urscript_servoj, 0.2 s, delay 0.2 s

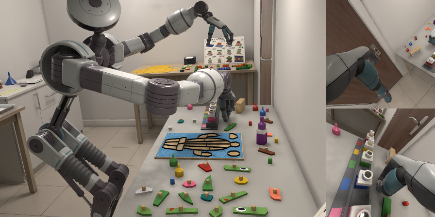R joints 111 24 -89 93 79 -49 1, 745 141 24, 0 0 -100, 37 93 0, 5, tips 21 39 153, 24 74 155, 8 55 91. L joints 118 81 -58 85 95 -80 -12, 698 636 355, 0 0 -100, -96 30 0, 119, tips 22 14 152, 30 -130 154, 6 -130 154. Torso joints 348. Base. Camera 766 -1417 557, -21 93 -29, 98 20 -8
servoj([1.9396, 0.4195, -1.5579, 1.6165, 1.3709, -0.8587, 0.0132]) # right
rq_move(244) # right
set_thumb([0.021, 0.039, 0.153]) # right
set_index([0.024, 0.074, 0.155]) # right
set_middle([0.008, 0.055, 0.091]) # right
servoj([2.0569, 1.4075, -1.0145, 1.4866, 1.6563, -1.4030, -0.2166]) # left
rq_move(0) # left
set_thumb([0.022, 0.014, 0.152]) # left
set_index([0.030, -0.130, 0.154]) # left
set_middle([0.006, -0.130, 0.154]) # left
set_torso([0.348])
set_base([0.000, 0.000, 0.0000])

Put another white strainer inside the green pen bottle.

servoj([1.9555, 0.4223, -1.5451, 1.6267, 1.3828, -0.8782, 0.0183]) # right
rq_move(255) # right
set_thumb([0.023, 0.051, 0.150]) # right
set_index([0.026, 0.064, 0.152]) # right
set_middle([0.008, 0.054, 0.085]) # right
set_base([0.000, 0.000, -0.0001])
